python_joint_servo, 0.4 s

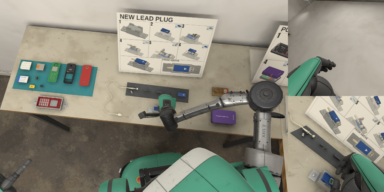R joints 107 24 -114 122 52 -83 119, 418 -17 21, 0 1 -100, 98 -22 0, 3, tips 17 34 103, 18 62 108, 6 44 74, -10 40 66, -22 39 60. L joints -39 12 74 121 143 -38 -6, 260 548 248, 88 -48 6, -43 -83 -35, 96, tips 15 12 123, 21 -106 124, 4 -106 125, -13 -107 122, -28 -104 102. Torso joints 237. Camera 166 113 1012, 30 -5 -95, -14 -99 1
right.servo_j([1.866, 0.421, -1.993, 2.136, 0.900, -1.456, 2.074])
right.gripper.move(0.003)
right.move_thumb(0.017, 0.034, 0.103)
right.move_index(0.018, 0.062, 0.108)
right.move_middle(0.006, 0.044, 0.074)
right.move_ring(-0.010, 0.040, 0.066)
right.move_little(-0.022, 0.039, 0.060)
left.servo_j([-0.683, 0.207, 1.293, 2.116, 2.504, -0.666, -0.105])
left.gripper.move(0.096)
left.move_thumb(0.015, 0.012, 0.123)
left.move_index(0.021, -0.106, 0.124)
left.move_middle(0.004, -0.106, 0.125)
left.move_ring(-0.013, -0.107, 0.122)
left.move_little(-0.028, -0.104, 0.102)
torso.move(0.237)

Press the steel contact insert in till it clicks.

right.servo_j([1.892, 0.426, -1.989, 2.155, 0.925, -1.468, 2.075])
right.gripper.move(0.010)
right.move_thumb(0.019, 0.028, 0.112)
right.move_ring(-0.010, 0.041, 0.066)
right.move_little(-0.021, 0.039, 0.059)
left.servo_j([-0.683, 0.206, 1.294, 2.115, 2.504, -0.668, -0.105])
